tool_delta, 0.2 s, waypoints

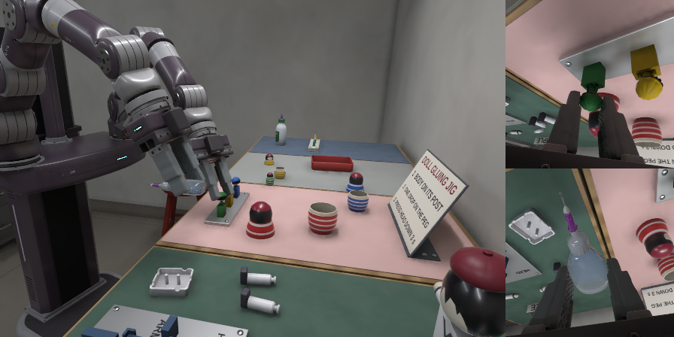R -105 189 521, 45 88 -17, 36 0 93, 38. L -63 261 661, 35 81 -47, 80 0 60, 23. Base. Camera 324, 0 30 95, 100 -1 0

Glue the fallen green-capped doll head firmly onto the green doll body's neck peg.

R500500499500500500499 L502501502500500500496 B499500500
